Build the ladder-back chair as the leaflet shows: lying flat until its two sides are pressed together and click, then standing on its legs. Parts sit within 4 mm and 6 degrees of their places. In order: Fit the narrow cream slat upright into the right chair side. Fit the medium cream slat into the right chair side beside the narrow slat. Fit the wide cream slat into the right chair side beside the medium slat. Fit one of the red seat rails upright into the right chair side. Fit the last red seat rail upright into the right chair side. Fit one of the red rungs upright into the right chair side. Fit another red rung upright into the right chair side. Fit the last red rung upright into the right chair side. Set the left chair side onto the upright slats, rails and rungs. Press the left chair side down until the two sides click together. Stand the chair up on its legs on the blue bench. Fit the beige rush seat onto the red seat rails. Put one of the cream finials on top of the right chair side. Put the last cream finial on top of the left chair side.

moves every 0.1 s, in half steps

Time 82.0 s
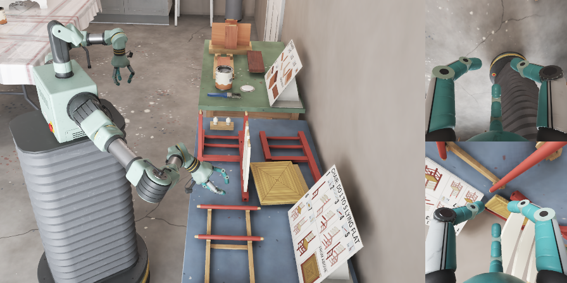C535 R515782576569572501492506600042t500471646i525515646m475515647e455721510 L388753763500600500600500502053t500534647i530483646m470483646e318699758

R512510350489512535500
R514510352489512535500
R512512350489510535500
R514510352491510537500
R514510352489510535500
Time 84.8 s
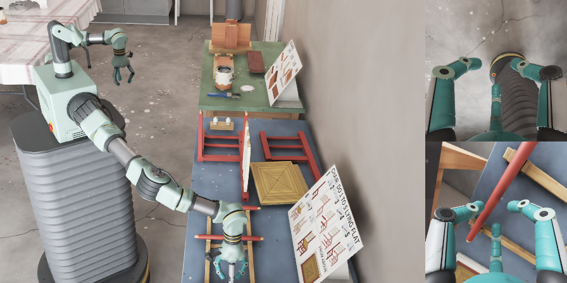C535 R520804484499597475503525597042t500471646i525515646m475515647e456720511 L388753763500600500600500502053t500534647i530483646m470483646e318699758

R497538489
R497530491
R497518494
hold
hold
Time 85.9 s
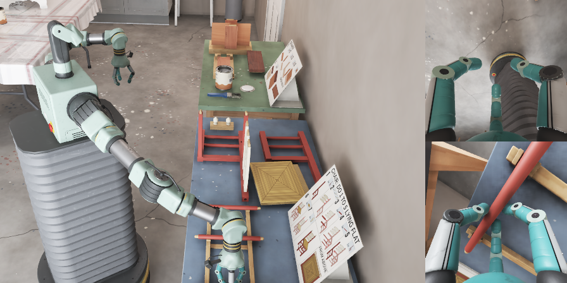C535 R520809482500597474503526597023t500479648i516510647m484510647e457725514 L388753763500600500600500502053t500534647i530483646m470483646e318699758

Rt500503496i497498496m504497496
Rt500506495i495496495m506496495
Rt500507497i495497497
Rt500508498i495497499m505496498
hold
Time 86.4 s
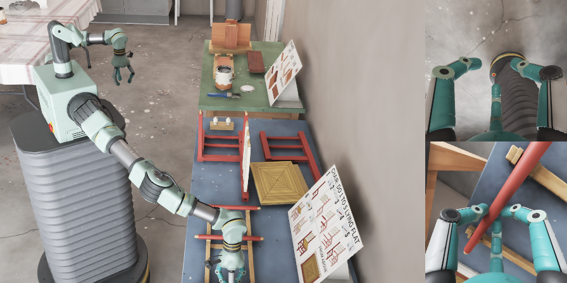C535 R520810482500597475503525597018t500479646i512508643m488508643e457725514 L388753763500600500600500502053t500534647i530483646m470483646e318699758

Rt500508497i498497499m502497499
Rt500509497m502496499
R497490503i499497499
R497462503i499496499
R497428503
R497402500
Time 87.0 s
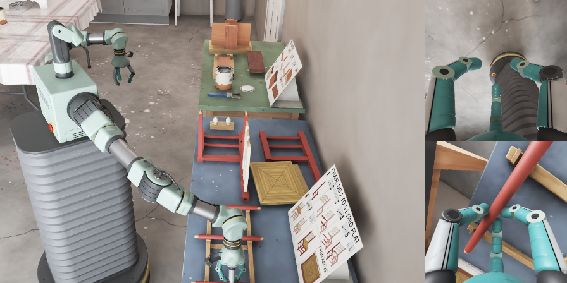C535 R520805483500597475503525597017t500479646i512509644m489508644e456722512 L388753763499600500600501502053t500534647i530483646m470483646e318699758

R496402498
R496430498t500508496i499495499m501494498
hold
hold
hold
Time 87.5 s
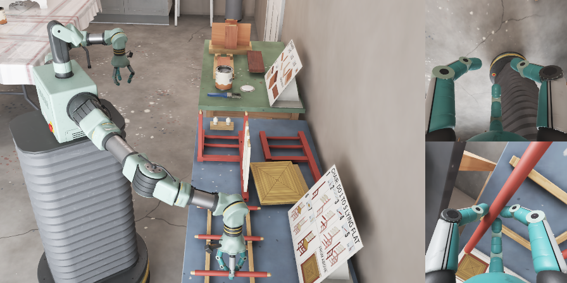C535 R520792483500597475503525597017t500479646i512508644m489508644e454713507 L388753763500600500600500502053t500534647i530483646m470483646e318699758

hold
hold
Rt500510496i500495499m500495499
hold
R496496501
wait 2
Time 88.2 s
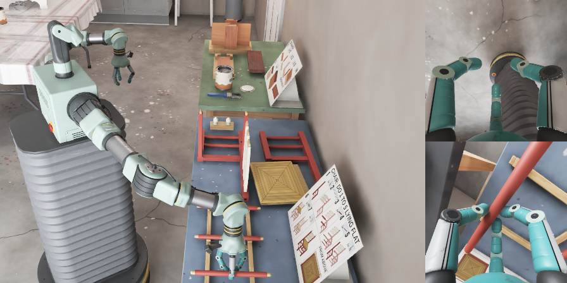C535 R520792483500597475503525597017t500479646i512508644m488508644e453713507 L388753763500600500600500502053t500534647i530483646m470483646e318699758

hold
B501503500
Rt500509496i501495499 B504513498
B509527496
B513540494
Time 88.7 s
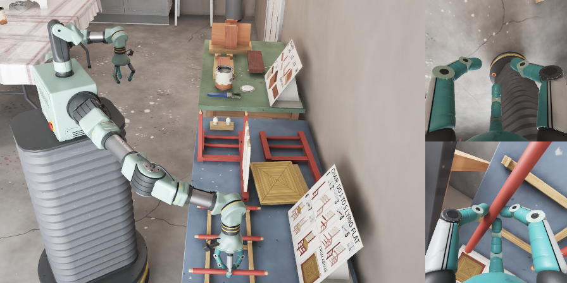C535 R517793488499597475504525597017t500479646i512508644m488508644e451713512 L388752769499600501600501501053t500534647i530483646m470483646e317699763

Rm499494499 B516551493
B519557492
B520560491
B519557491
L503494492500500500500 B516551492
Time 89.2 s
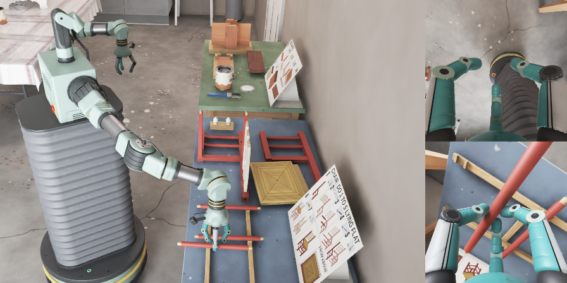C535 R506791515499597474507526596017t500479646i512508644m488508644e442713538 L385753800500600500600500498053t500534647i530483646m470483646e315699794

Ri502495500 L499494493 B513541494
R499502493 B509530496
B505515498
hold
hold
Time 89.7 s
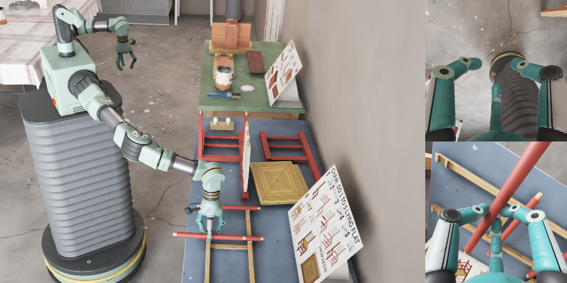C535 R503792524498597474508526596017t500479646i513508644m488508644e438714551 L384753810500600500600500497053t500534647i530483646m470483646e314699808

hold
hold
hold
hold
hold
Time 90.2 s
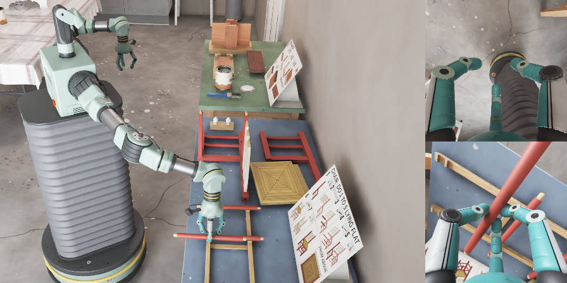C535 R503792524498597475507526596017t500479646i513508644m488508644e438713551 L384753810499600500600500497053t500534647i530483646m470483646e314699807

hold
hold
hold
hold
R505480523503496480500
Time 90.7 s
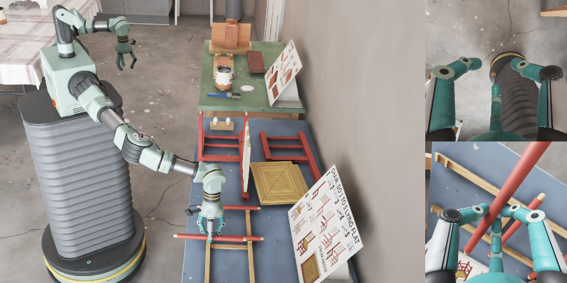C535 R503792523499597475508525596017t500479646i513508644m488508644e438713551 L384753809499600500600501497053t500534647i530483646m470483646e314699808

R513466546507494461500
R517452567508490445500t500508497i496497498m504497498
R518450577513490438500
R518450580513488438500
R518454574513490441500
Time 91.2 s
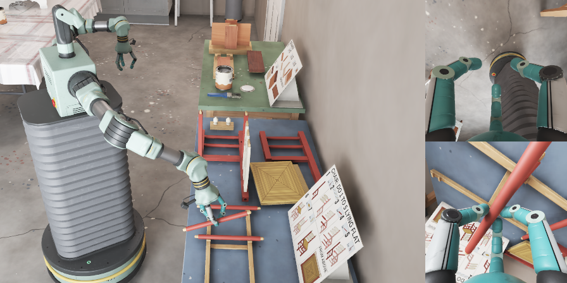C535 R509783537540590481510517598017t500479646i512509644m489509644e428693543 L384753809500600500600500497053t500534647i530483646m470483646e314699808

R517460570513490447500e468460486
R517464564511490451500i498496498m502495498
R515466560511490454500
R514466556510490455500
R514466561511490454500
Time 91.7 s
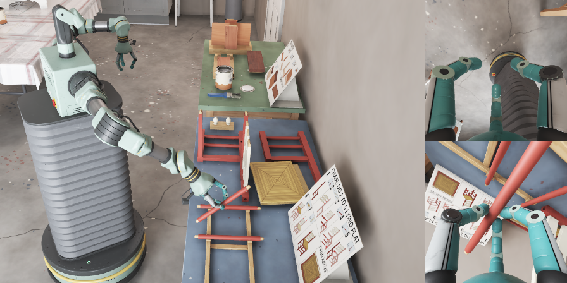C535 R514775551570571491507507600016t500479646i511509644m489509644e421689540 L384753809499600500600501497053t500534647i530483646m470483646e314699808

R512466568510490452500
R509470585510488452500
R500476605510486452500
R490484626510482455500i499495499m502494498
R479490641508478459500
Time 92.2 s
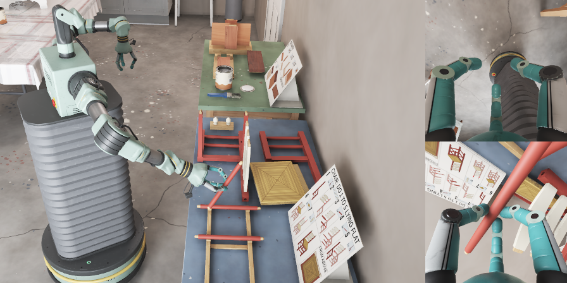C535 R516770573590543503497499600016t500479646i512508644m489508644e421696539 L384753809500600500600500497053t500534647i530483646m470483646e314699808

R472496648508476462500
R469498651507476463500
R466500651505478465500
R466500651505478465500
R465502649507478466500
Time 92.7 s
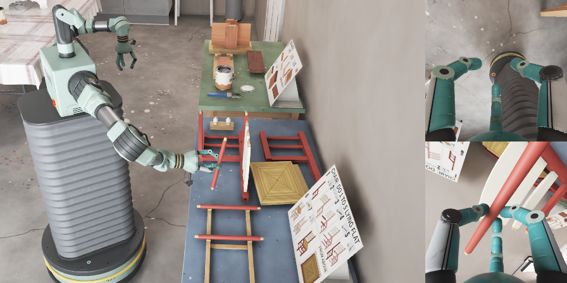C535 R510769607596517521479499598016t500479646i512508644m489508644e433708547 L384753810499600500600501497053t500534647i530483646m470483646e314699808

R462502646506478469500e566578570
R451500640505480473500m501494498
R434498631503482480500
R418498622502482487500
R405498615502484493500e527566557
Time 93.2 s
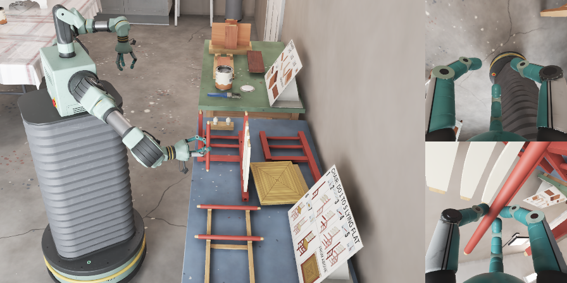C535 R498769638594501535465500594016t500479646i512508644m489508643e445725560 L384753810500600500600500497053t500534647i530483646m470483646e314699808

R397498612500484497500i497497498m503497498e524568563
R395500610500486500500e521574571
R409498616500494500500e518590588
R433498627501506499500e512610621
R460498640501520499500e503626651
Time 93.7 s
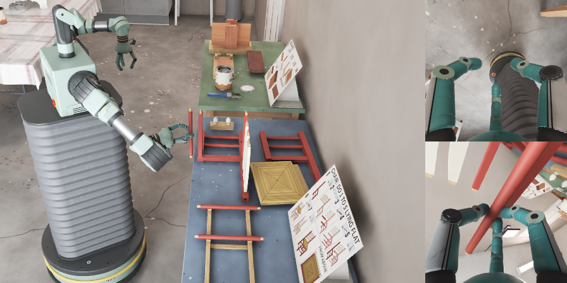C535 R479770664592500539461500592016t500479646i511508643m490509643e449743577 L384753810500600500600500497053t500534647i530483646m470483646e314699808

R482498649500530500500e487628678
R496498653500536500500e471616693
R506498649500536500500e462592696
R528498634501534501500e467556680
R561498608501530501500i498496499m502495499e488516647
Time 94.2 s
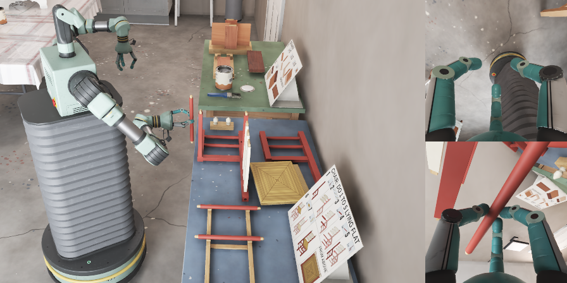C535 R481770696599499513487500599016t500479646i511508643m490509643e445766618 L384753810500600500600500497053t500534647i530483646m470483646e314699808

R598496580501526501500e513482615
R624496558500522500500e532458589
R636496542500518500500e541446572
R637498528501512501500e542440556
R631502516501508501500e540440545
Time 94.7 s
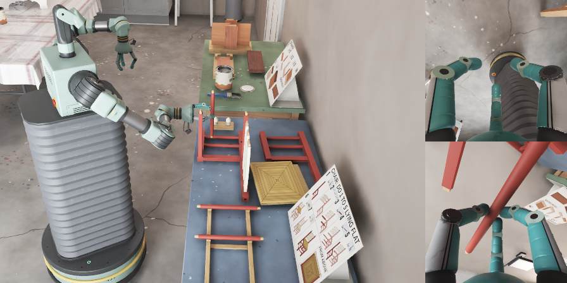C535 R509770707600499498502500600016t500479646i511508644m490509644e450759638 L384753810500600500600500497053t500534647i530483646m470483646e314699808

R622504506e537442533
R617506499
R613506494m502494497
R612506493501498501500
R612508493
